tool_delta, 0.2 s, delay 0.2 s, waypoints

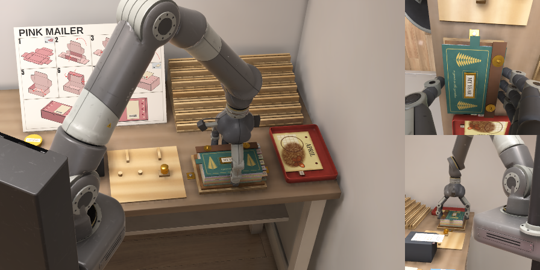R 159 1306 1316, -1 100 1, -16 -1 99, 121, tips 0 -74 176, 30 71 178, 0 71 178, -30 71 178. Base. Camera 1363, 4 68 73, 100 -6 0

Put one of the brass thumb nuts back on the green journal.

R500500495500500500503t500499500i500502500m500502500r500501500 B500500500
